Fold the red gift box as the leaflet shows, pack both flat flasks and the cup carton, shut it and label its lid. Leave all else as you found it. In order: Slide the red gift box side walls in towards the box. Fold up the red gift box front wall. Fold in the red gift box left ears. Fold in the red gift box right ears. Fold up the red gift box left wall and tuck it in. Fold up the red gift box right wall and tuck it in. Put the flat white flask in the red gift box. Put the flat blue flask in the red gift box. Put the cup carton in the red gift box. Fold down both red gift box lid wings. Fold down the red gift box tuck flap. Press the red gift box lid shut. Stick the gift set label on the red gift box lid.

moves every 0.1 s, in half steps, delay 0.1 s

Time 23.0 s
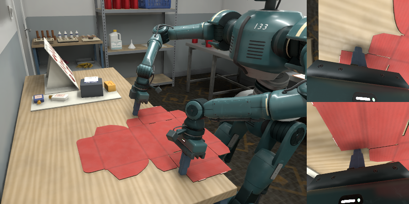C523 R477625511478598498539507408003e509541577 L523627406484598487459505591000e590547375

R541448449496500499540 L529438520542470492500
R575464422494500499540 L554456536553460489500
R596482401495500497540 L572472546560456488500
R602490392495500497540e477508414 L582478550562456488500
R596498393496500497540e480510400 L583484552560456486500
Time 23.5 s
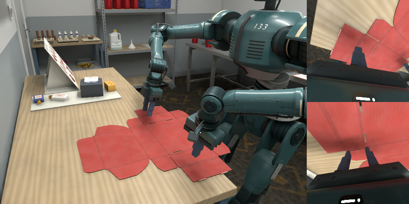C523 R494615492480598494539502408048e506539569 L536614415490596527431474567000e605544369

R580504398496500499536e489518398 L580490555560456486500
R570516400e498522393 L574494558562456488500
R566524399 L569496561562454488500
R561530404 L568502567562454486500
R548530416 L565506571560456488500
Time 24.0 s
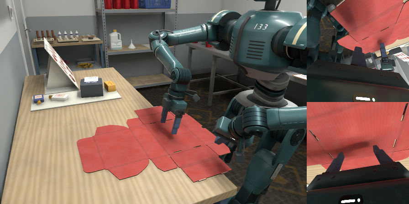C523 R515619464481598492539500408088e504544540 L557611431479569569409460512000e631546366

R527528448 L560508567557460489500
R508524483 L554510562553462489500
R500524500 L547524559550464488500
R500522502 L542542556547466489500
R500524502 L536554552545466491500
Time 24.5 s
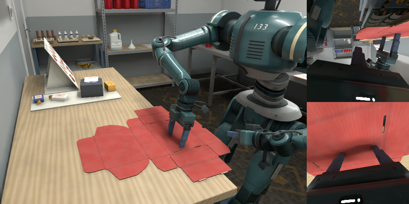C523 R520625455481598491539499408087e507549527 L572615449455532583411478460000e645550369

R500524502 L518564542537470491500
L499570535530476494500e520594551
L485564523523482497500e519586555
L475552513517488495500e512570551
L448528495509494498500e495550534
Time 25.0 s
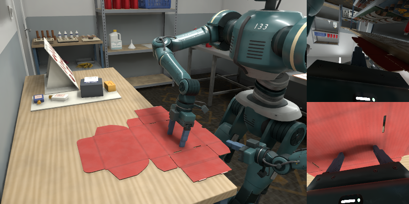C523 R520625455481598491539499408087e507549527 L573632459437512577422498437000e650573381

R500524502 L428500483502496498500e479528512
L442462482495496495500e485488485
L468430487490496490500e501454465
L476424487486488487500e509446465
L468428487484482487500e508454473
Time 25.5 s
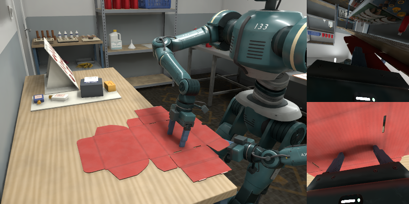C523 R520625454481598491539499408087e507549527 L561625456434518573426500433000e648575382

L455438482488480487500
L444452476493478493500
L434476472497478495500
L434494472498480498500
L455502480
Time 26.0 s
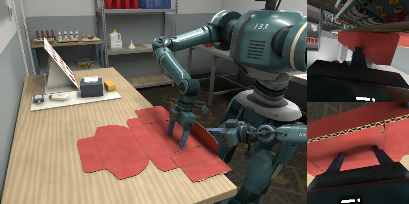C523 R520625454480598491539499408087e507549527 L548614450424531557440501420000e647570378

L484496487
L522468480500498502500
L552438466
L542442445498502498500
L511464427497506495500
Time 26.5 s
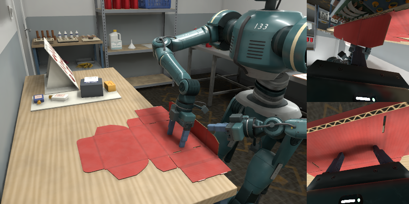C523 R520625454480598491539499408088e507549527 L551604444422531555442500418000e651564377

R501516504502498500500 L483482423498508498500
R501506506 L470490428498506498500
R503494507 L464494435498504498500e480480490
R504484511502498502500 L462494437496504497500e483494494
R515484534496498507500 L446494436498506498500
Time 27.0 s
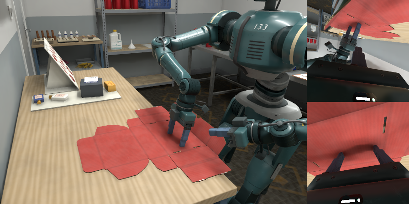C523 R520624455480598491539500408088e507549527 L546600425427534558438500422000e648546369

R531492566495500513500 L422496431498506498500
R542498584495500515500 L405506435500504500500
R544500585493500515500 L397514444504500503500
R533508558494500511500 L392526449505496505500
R515516526496500507500 L389536453505494507500
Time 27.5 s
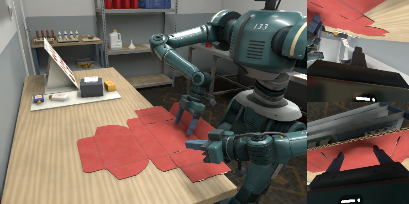C523 R530622473468594486540500408088e505548537 L522602408429534561435500424000e634555369

R503518507 L392546459505496505500
R500518502 L399552467503496505500
R500516500 L410560483501496504500e401546545
R500520500502500500500 L422572500
L450552506
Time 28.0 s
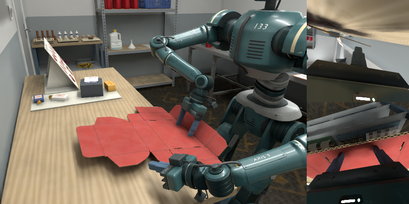C523 R531626475465593485539500408088e505550539 L496616400426529561437500423000e607570377

R500508500 L481522504
hold
hold
hold
hold
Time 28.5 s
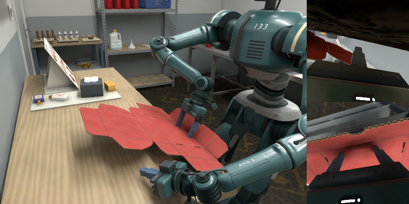C523 R531627475465593485540500408088e506551538 L491620401426529560437500422000e599574383

L502502500
hold
hold
hold
L484500538500514500500
L467498571500526500500
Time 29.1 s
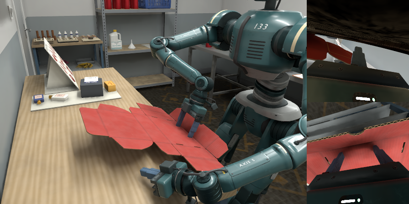C523 R531627475465593485539500408088e506551538 L491621401426529561436500423000e599574383

L454500572500528500500
L449502557500524500500
R498492500 L459500539500518500500
R495474495500502502500 L480498518
R471466482498502508500 L497500504
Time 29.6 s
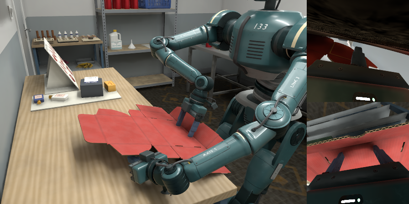C523 R530626475466593485540500408088e505551538 L480620417441528576421500438000e577572397

R436474462495500513500
R432498463495500513500
R465530483 L498500500
R493538496 L503480507500506500500
R500526502 L513446517500514500500
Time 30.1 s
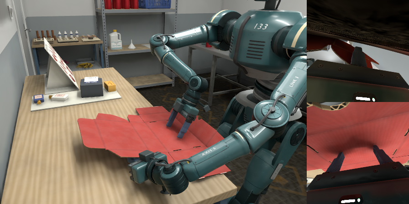C523 R519624468458589482539500408087e505548537 L481620417441529576421500439000e577572398

R500524502502500498500 L527426528500524500500
L547426540500536500500
L562436546500534500500
L571448541500520498500
L580464537500508498500e578484440
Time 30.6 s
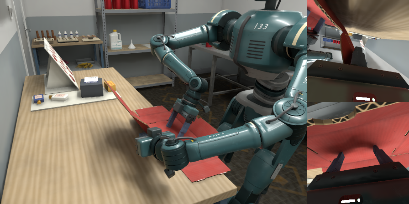C523 R519624468457588481539499408087e505549537 L492602426461529587409499459000e583566387

L586480536e582488448
L588496537e582494460
L586508536
L581520535
L573530531
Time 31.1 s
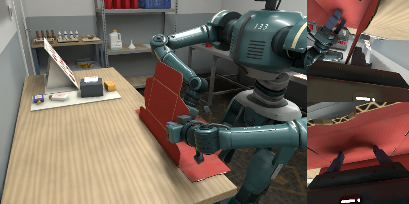C523 R519624468457588481539499408087e505549537 L515599436462529588408500460000e605563374

L550526523
L522514511
L488500498
L447486479
R500522502 L414488464
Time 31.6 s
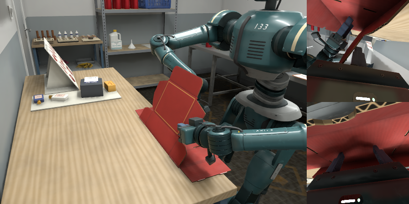C523 R519624468457588481539499408087e505549537 L521601438462529588408500460000e613564373

L401500455
L413514455e420504532
L431526457
L454534448
L480540430
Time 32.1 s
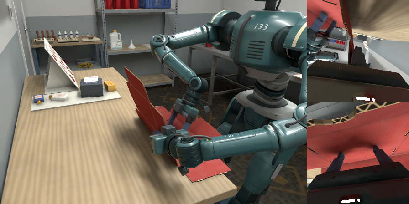C523 R519624468457588481539499408087e505549537 L500604427463529588408500461000e593566380

L502542411492500498500
L521544396481500494500
L533544411479498492500
L541544451
L532534484496500497500
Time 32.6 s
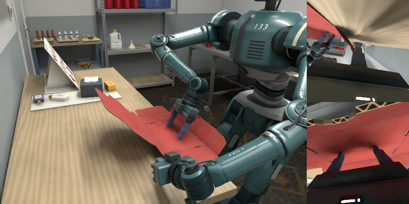C523 R519624468457588481539499408087e505549537 L505615404464540584408499461000e589565383

L513516497
hold
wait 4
L496502497
hold
hold
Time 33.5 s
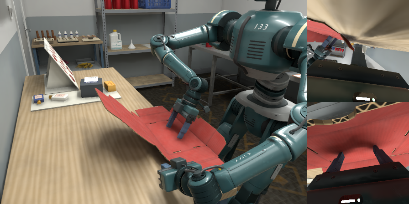C523 R519624468457588481539499408087e505549537 L508618403464541584408500461000e592566382

hold
L484512536
L478520569500502500500
L506518571
L545506550e562498468
